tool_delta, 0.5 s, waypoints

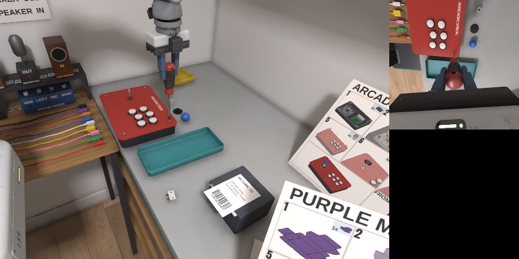R -58 326 651, 0 100 1, 78 -1 63, 31. Base. Camera 554, 4 63 77, 100 -6 0

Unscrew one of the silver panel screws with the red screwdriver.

R500499506500499420491 B500500500
